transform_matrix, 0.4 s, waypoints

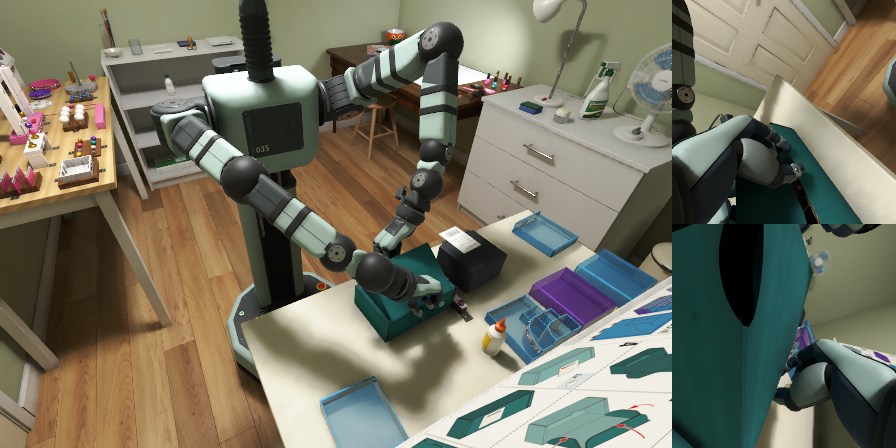R 603 166 55, 27 19 -94, -16 98 15, 6, tips 12 26 104, 13 54 105, 6 37 58, -8 34 52. L 464 152 74, 17 2 -98, -11 99 1, 12, tips 13 -22 105, 13 -57 105, 6 -36 61, -8 -33 54. Base. Camera 946 -196 670, -71 31 -63, 41 91 0
right matrix: -0.950 -0.158 0.267 0.603 -0.108 0.975 0.193 0.166 -0.291 0.154 -0.944 0.055; gripper: 0.006; thumb: 0.012 0.026 0.104; index: 0.013 0.054 0.105; middle: 0.006 0.037 0.058; ring: -0.008 0.034 0.052
left matrix: -0.979 -0.110 0.172 0.464 -0.107 0.994 0.025 0.152 -0.173 0.006 -0.985 0.074; gripper: 0.012; thumb: 0.013 -0.022 0.105; index: 0.013 -0.057 0.105; middle: 0.006 -0.036 0.061; ring: -0.008 -0.033 0.054
base: 0.000 0.000 0.000

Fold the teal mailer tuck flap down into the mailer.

right matrix: -0.961 -0.138 0.241 0.600 -0.107 0.985 0.137 0.166 -0.256 0.105 -0.961 0.063; gripper: 0.011; thumb: 0.013 0.023 0.104; index: 0.013 0.056 0.105; middle: 0.005 0.037 0.059; ring: -0.008 0.035 0.053
left matrix: -0.992 -0.112 0.066 0.466 -0.111 0.994 0.019 0.152 -0.068 0.011 -0.998 0.066; gripper: 0.013; thumb: 0.012 -0.022 0.105; middle: 0.006 -0.036 0.063; ring: -0.008 -0.033 0.056
